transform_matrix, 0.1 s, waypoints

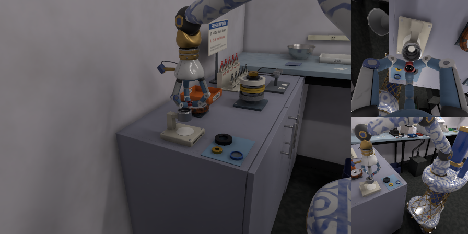R 600 -136 118, 0 4 -100, -34 -94 -4, 17, tips 0 -17 131, 14 9 130, -14 8 131. Base. Camera 247 488 410, 50 -76 -42, -85 -53 -5
matrix: 0.941 -0.338 0.002 0.600 -0.338 -0.940 0.037 -0.136 -0.011 -0.035 -0.999 0.118; gripper: 0.017; thumb: 0.000 -0.017 0.131; index: 0.014 0.009 0.130; middle: -0.014 0.008 0.131
base: 0.000 0.000 0.000

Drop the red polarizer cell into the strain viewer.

matrix: 0.941 -0.337 0.029 0.614 -0.338 -0.934 0.112 -0.135 -0.010 -0.115 -0.993 0.113; gripper: 0.003; thumb: 0.000 -0.004 0.122; index: -0.004 -0.002 0.116; middle: 0.005 -0.002 0.115
base: 0.000 -0.001 0.000
